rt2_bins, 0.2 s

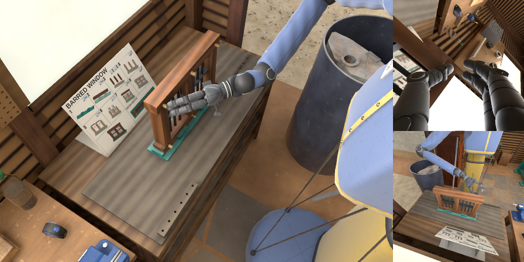R 696 5 352, 73 68 -13, -36 53 77, 21, tips 0 -23 177, 15 20 178, -15 20 179. Base. Camera 345 605 1239, 22 -51 -83, -91 -41 0

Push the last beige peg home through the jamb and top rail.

0 117 129 128 128 128 128 218 128 128 128 128 128 128 128 128 128 128 128 128
